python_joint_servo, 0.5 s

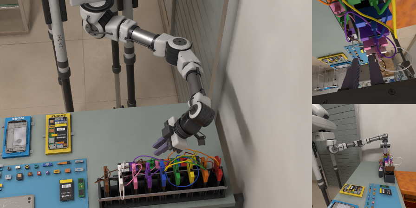R joints -47 92 78 61 -124 -97 80, 834 52 243, -13 -60 -79, 98 -19 -1, 19. Torso joints 653. Base. Camera 1721 -283 1624, -60 22 -77, 31 95 3
arm.servo_j([-0.821, 1.602, 1.366, 1.073, -2.168, -1.699, 1.402])
arm.gripper.move(0.019)
torso.move(0.653)
base.move(0.000, 0.000, 0.000)

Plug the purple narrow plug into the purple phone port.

arm.servo_j([-1.226, 1.538, 1.324, 1.683, -2.205, -1.613, 1.216])
arm.gripper.move(0.044)
